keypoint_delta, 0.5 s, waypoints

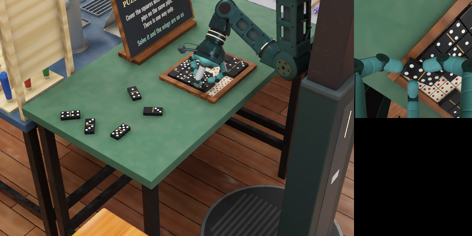R 75 1113 1513, -20 98 5, 41 4 91, 34, tips 0 -25 136, 22 13 137, -22 13 137. Base. Camera 1168, 0 64 77, 100 0 0

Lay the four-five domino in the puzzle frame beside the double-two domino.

R517515504539508513543504476t500500500i497498498m504498499 B500500500
